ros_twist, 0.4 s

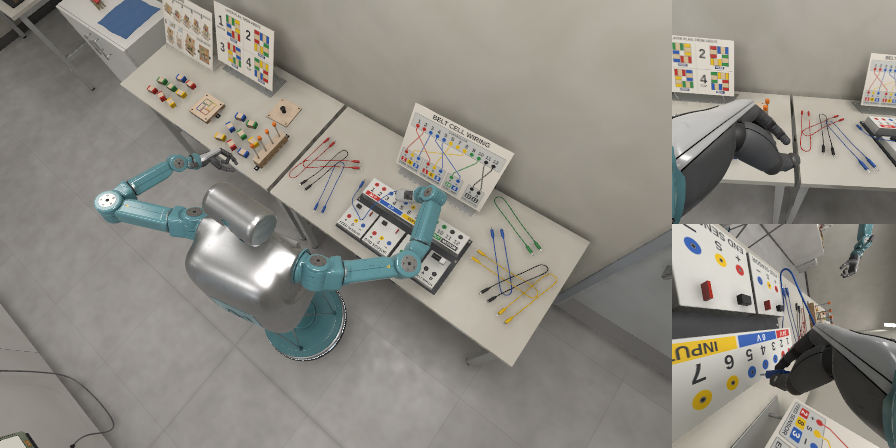R 554 -372 929, 45 12 -88, -24 97 1, 1, tips 15 35 125, 17 56 126, 6 45 63. L 377 323 1060, 6 -71 -71, -100 -9 0, 9, tips 15 -29 125, 15 -64 126, 6 -44 75. Base. Camera -159 -583 2387, 31 27 -91, 41 -90 -13

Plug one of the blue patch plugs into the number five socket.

right_twist: {linear: {x: 0.000, y: -0.005, z: -0.005}, angular: {x: 0.04, y: 0.01, z: -0.03}}
right_gripper: {position: 0.000}
right_thumb: {thumb_x: 0.000, thumb_y: 0.000, thumb_z: 0.000}
right_index: {index_x: 0.000, index_y: 0.000, index_z: 0.000}
right_middle: {middle_x: 0.000, middle_y: 0.000, middle_z: 0.000}
left_twist: {linear: {x: 0.000, y: 0.000, z: 0.000}, angular: {x: 0.00, y: 0.00, z: 0.00}}
left_gripper: {position: 0.009}
left_thumb: {thumb_x: 0.000, thumb_y: 0.000, thumb_z: 0.000}
left_index: {index_x: 0.000, index_y: 0.000, index_z: 0.000}
left_middle: {middle_x: 0.000, middle_y: 0.000, middle_z: 0.000}
cmd_vel: {linear: {x: 0.000, y: 0.000}, angular: {z: 0.000}}
